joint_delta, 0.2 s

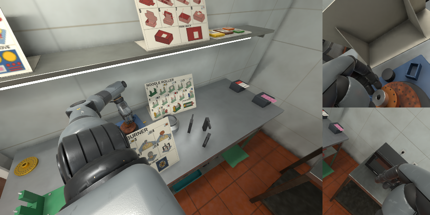R joints 45 99 -13 100 -85 83 -159, 511 -330 586, 0 0 -100, 100 0 0, 96, tips 17 -13 122, 29 106 123, 6 107 125, -18 107 121. L joints -13 66 13 52 103 -96 -125, 231 667 120, 1 0 -100, -21 98 0, 34, tips 17 -22 123, 26 -71 125, 6 -72 124, -13 -40 66. Torso joints 858. Base. Head 54 43. Camera 98 68 768, 43 60 -68, 81 -58 0

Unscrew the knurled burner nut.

R498502501501502499500500t500500500 L591510400468413421312501t500500500i500500500m500500501r500500500 B500500500
